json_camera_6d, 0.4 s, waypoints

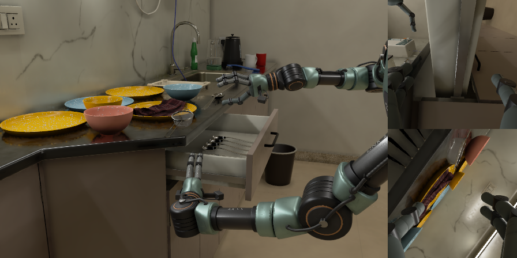R 102 -124 1276, -97 20 11, -21 -59 -78, 86, tips 0 -52 145, 12 51 147, -12 51 147. L 7 144 1103, 10 -27 96, 0 96 27, 120, tips 0 69 145, 12 -68 147, -12 -68 147. Camera 470, -1 -96 -27
{"right": {"position": [0.102, -0.124, 1.276], "rotation": [0.096, 0.782, -0.616, -0.210, -0.589, -0.780], "gripper": 0.086, "thumb": [0.000, -0.052, 0.145], "index": [0.012, 0.051, 0.147], "middle": [-0.012, 0.051, 0.147]}, "left": {"position": [0.007, 0.144, 1.103], "rotation": [0.995, 0.030, -0.099, -0.002, 0.962, 0.272], "gripper": 0.120, "thumb": [0.000, 0.069, 0.145], "index": [0.012, -0.068, 0.147], "middle": [-0.012, -0.068, 0.147]}}

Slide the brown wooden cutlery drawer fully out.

{"right": {"position": [0.100, -0.117, 1.278], "rotation": [-0.002, 0.595, -0.804, -0.338, -0.757, -0.559], "gripper": 0.086, "thumb": [0.000, -0.052, 0.145], "index": [0.012, 0.051, 0.147], "middle": [-0.012, 0.051, 0.147]}, "left": {"position": [0.011, 0.139, 1.122], "rotation": [0.995, 0.023, -0.098, 0.004, 0.963, 0.269], "gripper": 0.120, "thumb": [0.000, 0.069, 0.145], "index": [0.012, -0.068, 0.147], "middle": [-0.012, -0.068, 0.147]}}
